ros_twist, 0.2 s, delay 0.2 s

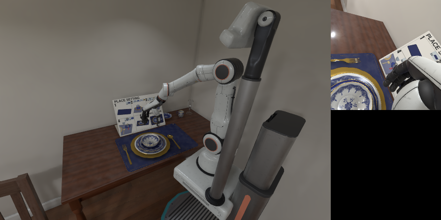R 540 66 172, -8 -6 -100, 87 48 -10, 82, tips 22 16 177, 29 120 178, 6 118 178, -17 119 173, -39 122 155. Base. Camera -213 643 770, 65 -61 -46, -67 -74 4

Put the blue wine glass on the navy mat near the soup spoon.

twist: {linear: {x: 0.030, y: -0.287, z: 0.040}, angular: {x: -0.03, y: -0.05, z: -0.80}}
gripper: {position: 0.082}
thumb: {thumb_x: 0.000, thumb_y: -0.012, thumb_z: 0.000}
index: {index_x: 0.001, index_y: 0.005, index_z: 0.000}
middle: {middle_x: 0.000, middle_y: 0.006, middle_z: 0.000}
ring: {ring_x: 0.000, ring_y: 0.000, ring_z: 0.000}
little: {little_x: 0.000, little_y: 0.000, little_z: 0.000}
cmd_vel: {linear: {x: 0.000, y: 0.000}, angular: {z: 0.00}}
